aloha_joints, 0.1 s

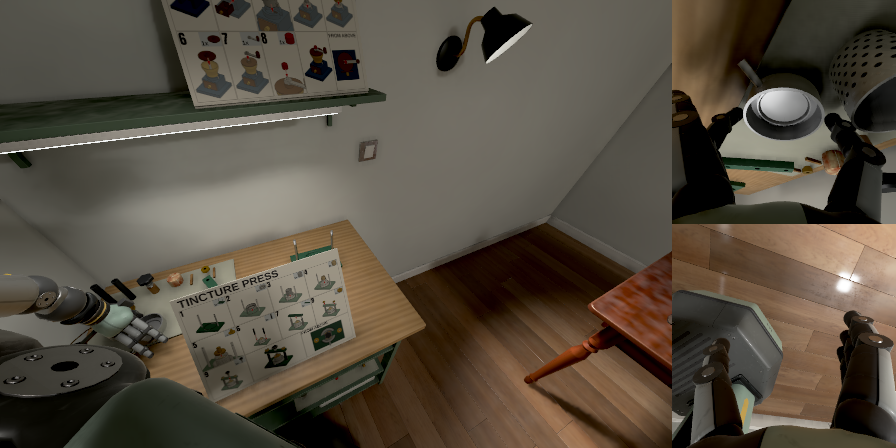R joints -22 18 -29 43 5 -15 148, 66 -350 461, 9 -12 -99, -43 -90 7, 126, tips 0 -75 145, 23 74 147, 0 74 147, -23 74 147. L joints 38 106 -99 88 -16 20 -23, 224 699 887, 25 -7 -96, 29 96 1, 95, tips 0 58 145, 23 -101 131, 0 -55 146, -23 -100 132. Torso joints 849. Base. Head 20 41. Camera 130 32 1585, 71 26 -65, 35 -94 0
[0.666, 1.850, -1.729, 1.544, -0.275, 0.348, -0.408, 0.75, 0.000, 0.058, 0.145, 0.023, -0.101, 0.131, 0.000, -0.055, 0.146, -0.023, -0.100, 0.132, -0.376, 0.321, -0.510, 0.753, 0.079, -0.262, 2.579, 1.00, 0.000, -0.075, 0.145, 0.023, 0.074, 0.147, 0.000, 0.074, 0.147, -0.023, 0.074, 0.147, 0.849, 0.000, 0.000, 0.000, 0.356, 0.709]

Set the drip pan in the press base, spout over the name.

[0.666, 1.850, -1.729, 1.544, -0.275, 0.348, -0.408, 0.69, 0.000, 0.056, 0.145, 0.023, -0.103, 0.129, 0.000, -0.048, 0.146, -0.023, -0.102, 0.129, -0.376, 0.321, -0.510, 0.752, 0.079, -0.262, 2.579, 1.00, 0.000, -0.075, 0.145, 0.023, 0.074, 0.147, 0.000, 0.074, 0.147, -0.023, 0.074, 0.147, 0.849, 0.000, 0.000, 0.000, 0.356, 0.709]
